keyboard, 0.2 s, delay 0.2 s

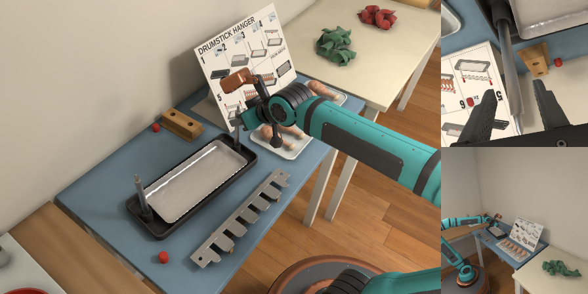R 56 679 751, -48 69 55, -75 0 -66, 44. Camera 838, 0 73 69, 100 0 0

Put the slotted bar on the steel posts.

> d12 f3 s43 q1 x3
